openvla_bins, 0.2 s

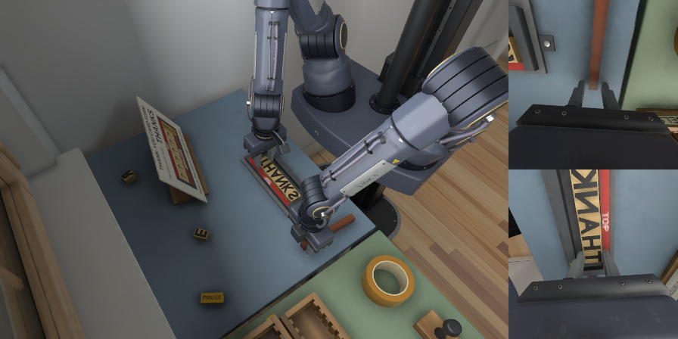R 28 -27 1024, -1 59 81, -83 45 -34, 33. L 128 184 883, -1 59 81, 52 69 -50, 31. Base. Camera 849, 1 -59 -81

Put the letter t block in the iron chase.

128 128 128 128 128 128 104 128 128 128 128 128 128 3 128 128 128
